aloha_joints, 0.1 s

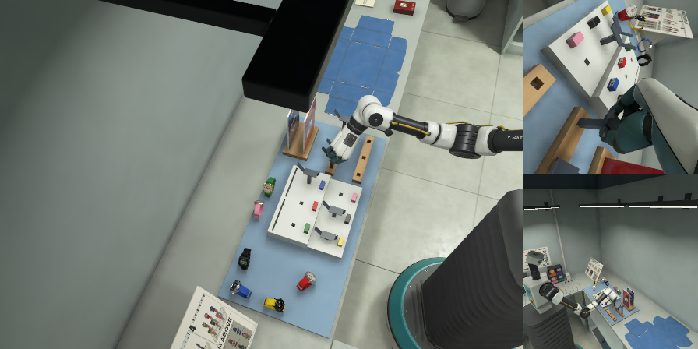R joints 30 27 77 57 -77 -87, 585 -353 95, 43 -13 -89, 29 96 0, 1, tips 15 34 124, 16 56 125, 6 44 70, -10 40 62, -21 40 56. Torso joints 450. Base. Camera 696 453 1397, 9 -49 -87, -100 -7 -7
[0.521, 0.468, 1.343, 0.990, -1.341, -1.518, 0.01, 0.015, 0.034, 0.124, 0.016, 0.056, 0.125, 0.006, 0.044, 0.070, -0.010, 0.040, 0.062, -0.021, 0.040, 0.056, 0.450, 0.000, 0.000, 0.000]

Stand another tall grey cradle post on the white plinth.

[0.530, 0.465, 1.402, 0.970, -1.383, -1.464, 0.00, 0.016, 0.045, 0.121, 0.018, 0.044, 0.121, 0.006, 0.044, 0.067, -0.010, 0.040, 0.060, -0.021, 0.040, 0.055, 0.450, 0.000, 0.000, 0.000]
